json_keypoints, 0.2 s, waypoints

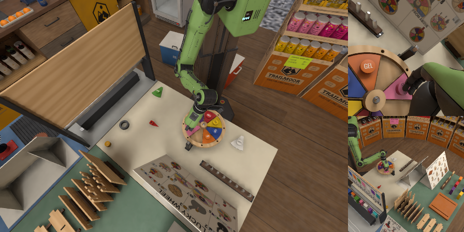R 378 -299 83, -35 13 -93, 57 -76 -32, 53, tips 14 13 124, 23 80 125, 7 81 125, -10 40 66. Base. Camera 714 -437 849, -46 5 -89, 22 97 -6
{"arm": {"points": [420.1, -315.2, 193.9, 357.1, -271.8, 94.6, 398.4, -326.9, 70.9], "thumb": [14.5, 12.5, 124.1], "index": [23.1, 79.7, 124.6], "middle": [6.6, 80.9, 125.1], "ring": [-10.0, 40.4, 65.9]}, "base": [0.0, 0.0, 0.000]}

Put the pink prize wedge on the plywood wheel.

{"arm": {"points": [428.0, -315.4, 190.5, 365.3, -269.2, 92.0, 406.2, -325.3, 67.3], "thumb": [14.5, 12.6, 124.1], "index": [23.5, 81.3, 125.7], "middle": [6.6, 81.1, 125.2], "ring": [-10.0, 40.4, 66.0]}}
